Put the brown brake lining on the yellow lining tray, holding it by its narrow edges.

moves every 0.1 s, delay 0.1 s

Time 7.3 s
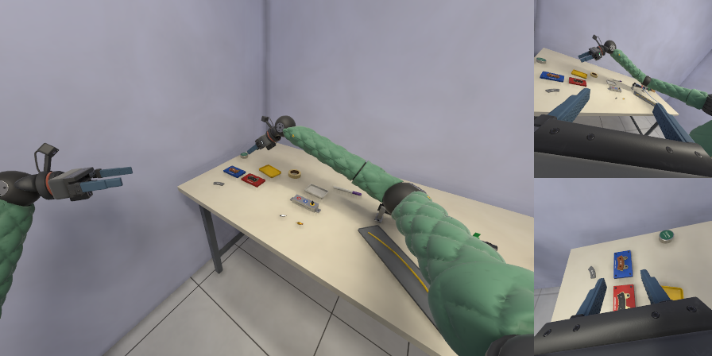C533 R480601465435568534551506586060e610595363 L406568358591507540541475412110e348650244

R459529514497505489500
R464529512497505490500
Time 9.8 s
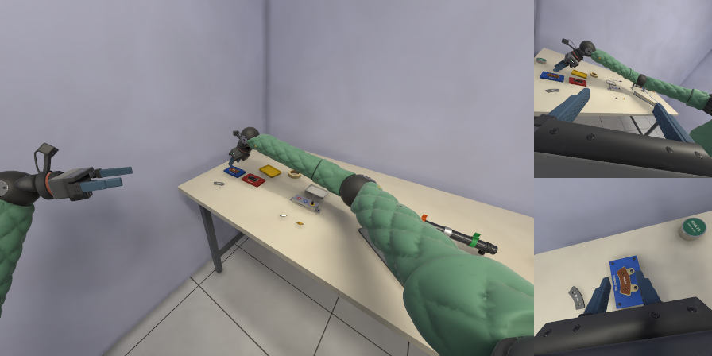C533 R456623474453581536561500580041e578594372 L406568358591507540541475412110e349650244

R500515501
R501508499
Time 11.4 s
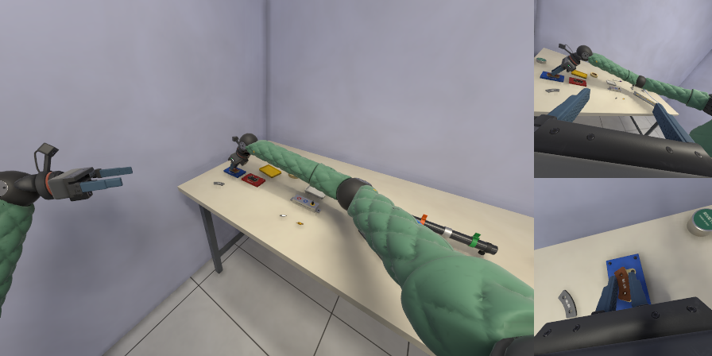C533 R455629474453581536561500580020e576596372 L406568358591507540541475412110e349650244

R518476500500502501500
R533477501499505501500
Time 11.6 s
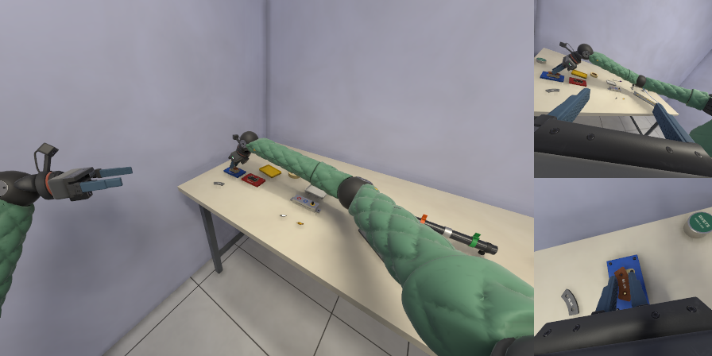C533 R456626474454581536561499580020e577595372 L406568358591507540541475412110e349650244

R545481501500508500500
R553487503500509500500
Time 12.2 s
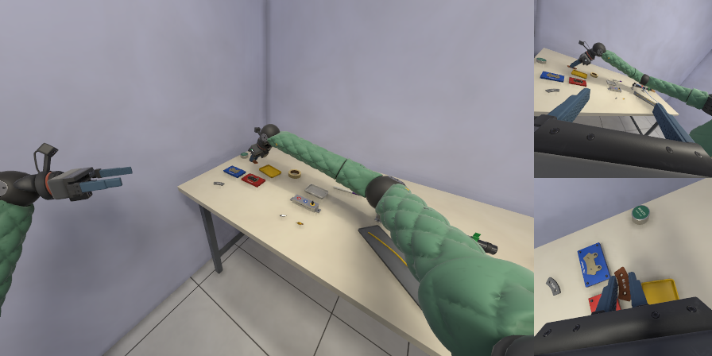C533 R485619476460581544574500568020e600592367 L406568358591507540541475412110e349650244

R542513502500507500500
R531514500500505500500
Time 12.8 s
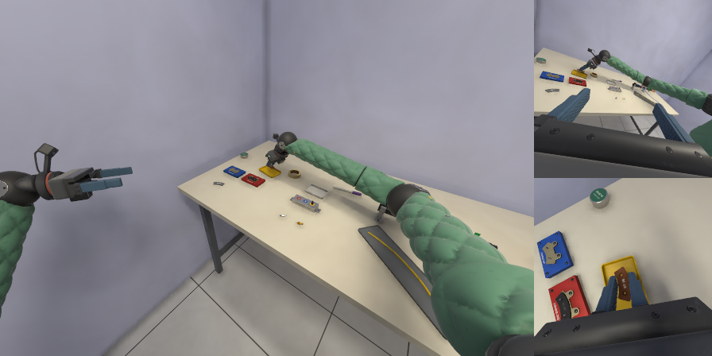C533 R505627478465581548581500559020e613596361 L406568358591507540541475412110e348650244

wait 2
R500499499
R499499499
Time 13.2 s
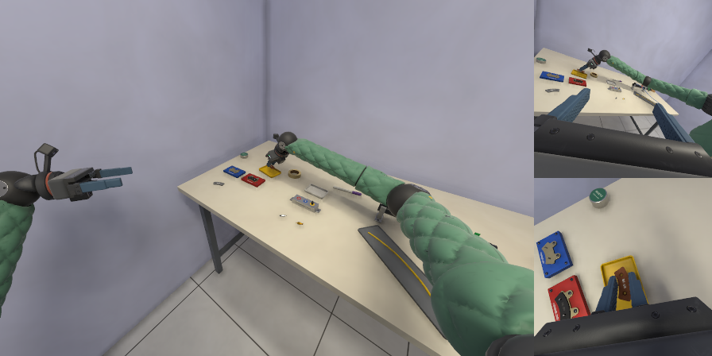C533 R505627478465581548581500559020e613595361 L406568358591507540541475412110e349650244

hold
hold
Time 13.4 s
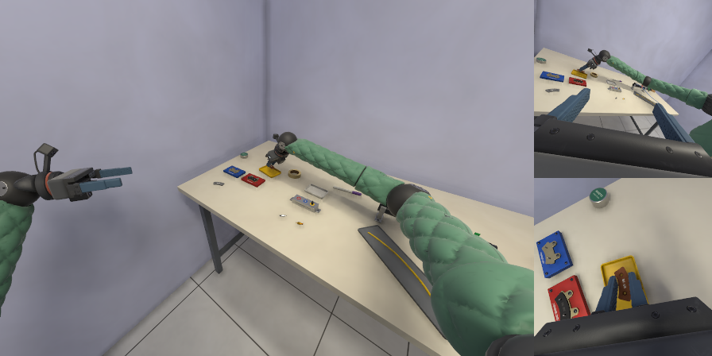C533 R505627478465581548581500559020e613596361 L406568358591507540541475412110e348650243

hold
R500508499500501500500
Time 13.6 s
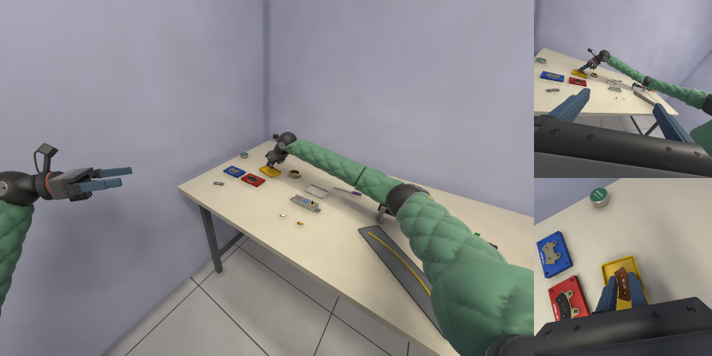C533 R505627477465581548581500559020e613596361 L406568358591507540541475412110e348650243

R499517498
R499516498
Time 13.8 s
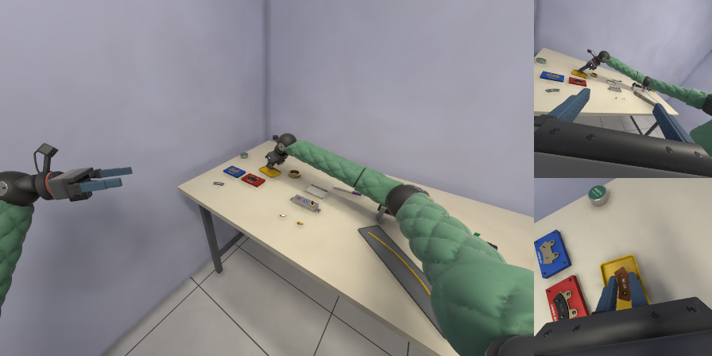C533 R505630477466581548581500558020e613596361 L406568358591507540541475412110e348650244

R500508500
R500504500
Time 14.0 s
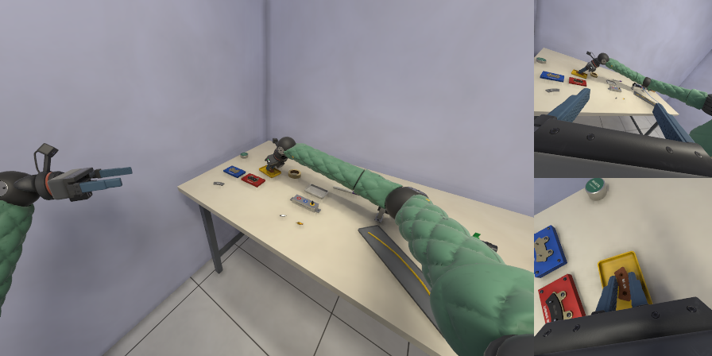C533 R504633477466581548581500558020e612598361 L406569358591507540541475412110e348650243

R500502499
hold
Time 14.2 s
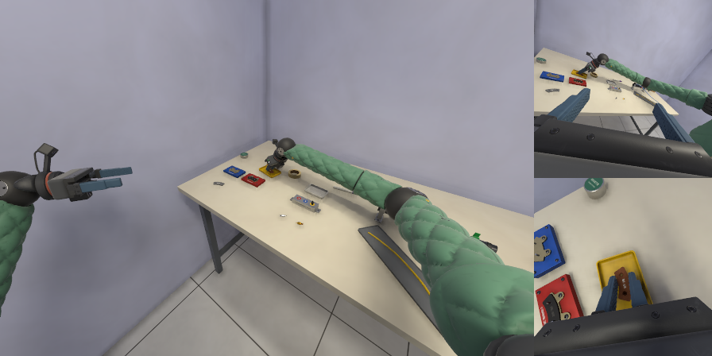C533 R504634477466581548581500558020e612598361 L406568358591507540541475412110e348650243

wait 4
R501498499
R502498499
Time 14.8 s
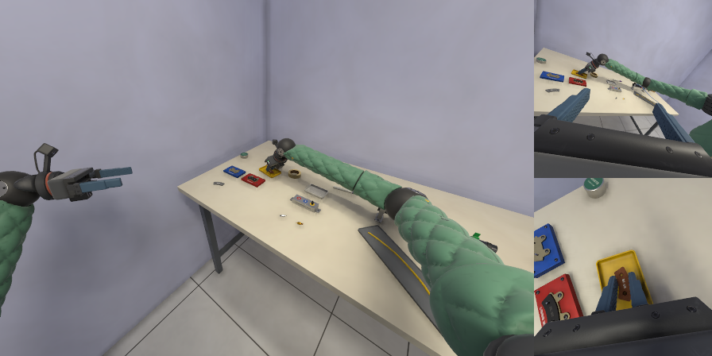C533 R504634477466581548581500558020e612599361 L406568358591507540541475412110e348650243

hold
hold
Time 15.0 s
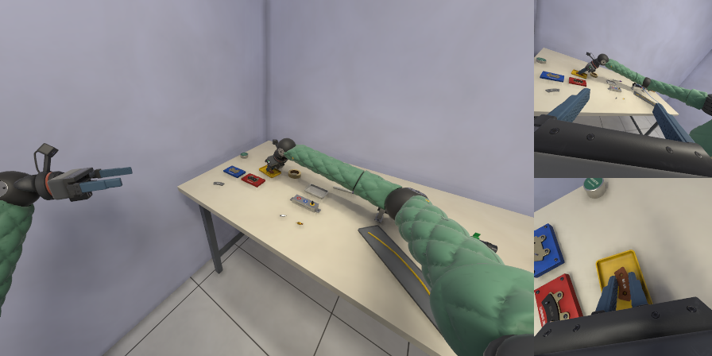C533 R505634477466581548581500558020e612599361 L406568358591507540541475412110e348650243

hold
R500499499500500500513
hold
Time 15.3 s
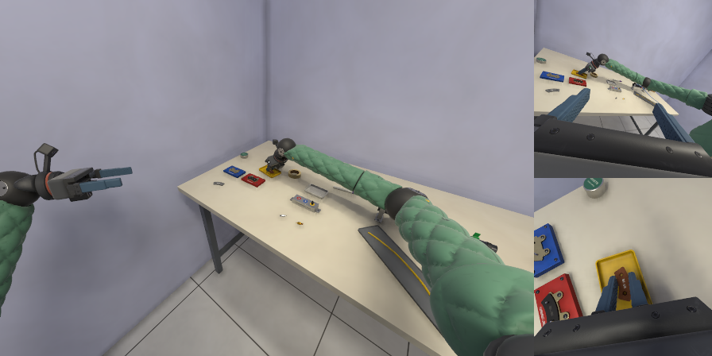C533 R505634477466581548581500558020e612599361 L406568358591507540541475412110e348650243

hold
hold
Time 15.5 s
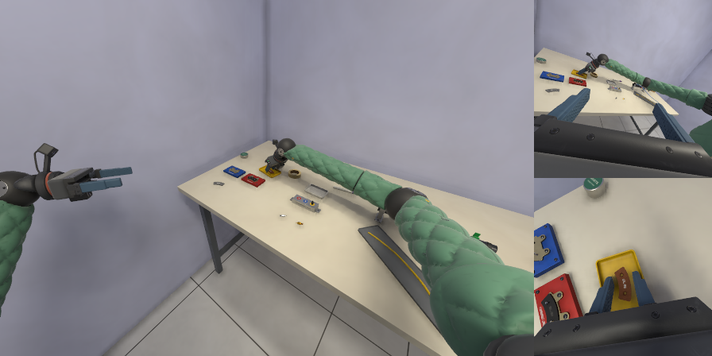C533 R505634477466581548581500558033e612599361 L406568358591507540541475412110e348650243

R501494499
R501486498
R503474495
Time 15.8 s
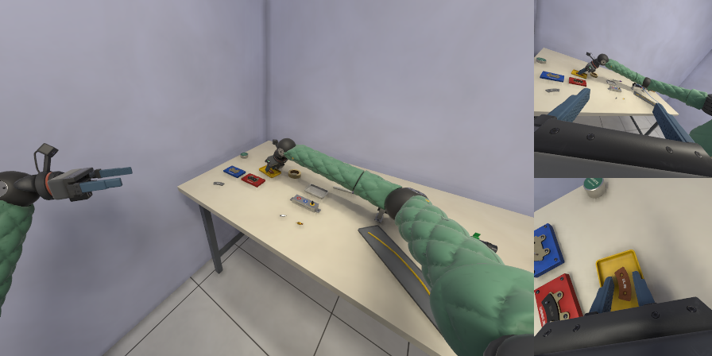C533 R505634477466581548581500558033e612598361 L406568358591507540541475412110e348650243

R507460491
R511451486500500500528
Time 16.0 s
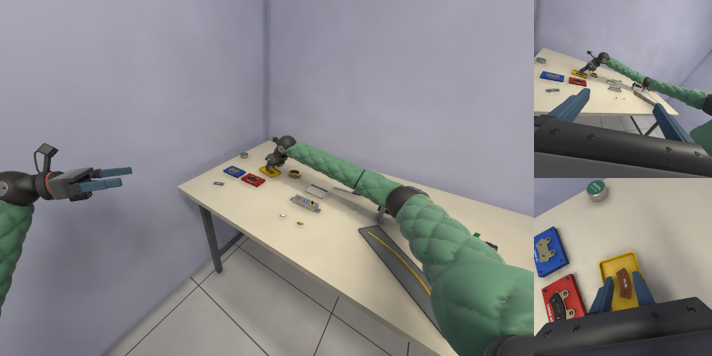C533 R505629476466581548581500558033e613597361 L406569358591507540541475412110e349650243

R512452482
R513458481500500500540
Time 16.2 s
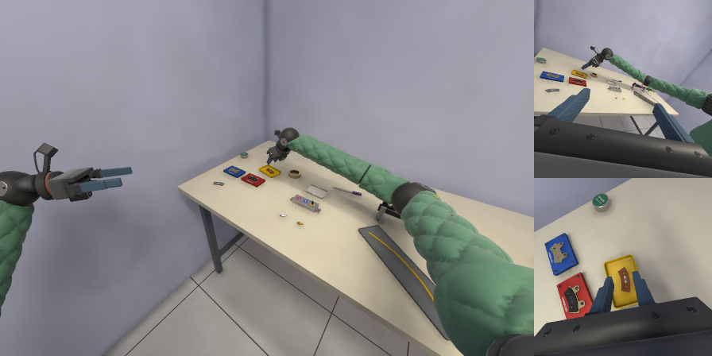C533 R507619474466581548581500558033e617593360 L406568358591507540541475412110e349650243

R511467484500500501540
R508479489500500500526
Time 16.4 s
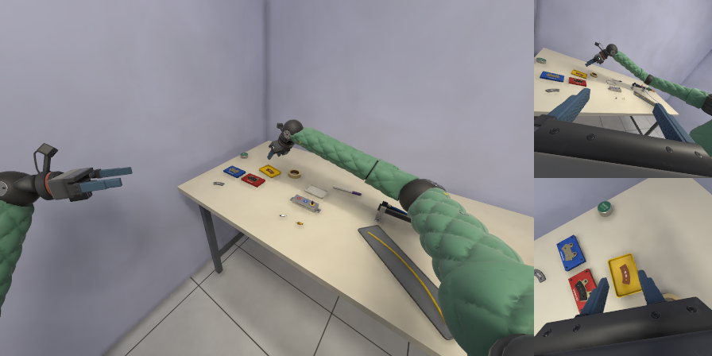C533 R510609470466581549581499558062e621589360 L406568358591507540541475412110e348650244

R504490495
hold
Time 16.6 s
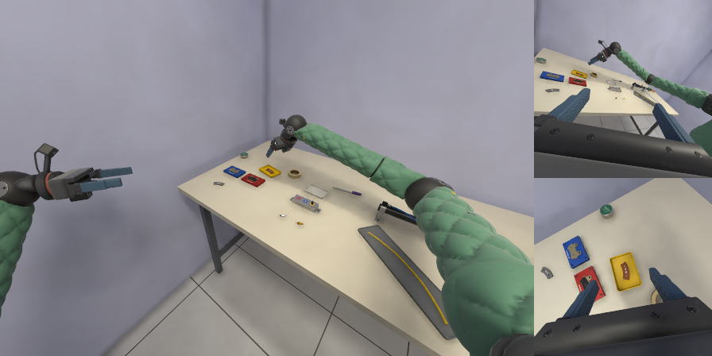C533 R512604468466580549582500558088e623588359 L406568358591507540541475412110e348650244

R500499499
hold
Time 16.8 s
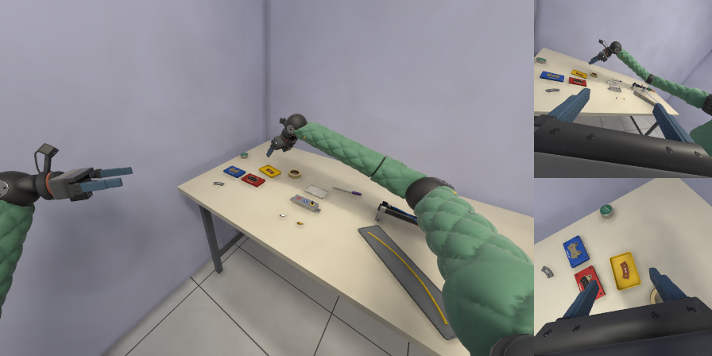C533 R512604467466581548582500558088e623587359 L406569358591507540541475412110e348650244

hold
hold
